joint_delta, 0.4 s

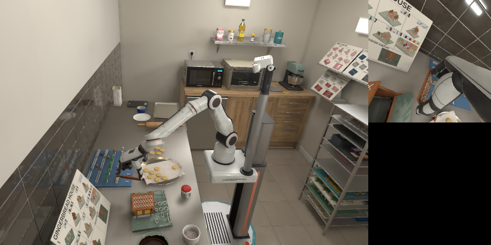R joints -27 25 95 -53 43 58, 697 248 148, 2 0 -100, 97 -23 2, 81, tips 21 -2 178, 21 136 180, 9 64 89, -15 60 80, -31 59 72. Torso joints 581. Base. Camera 558 1387 1100, -12 -88 -46, -99 11 6

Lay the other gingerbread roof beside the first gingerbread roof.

R411484535483496424485t500506501i500495501m500500500r500500500l501500500 B500500500
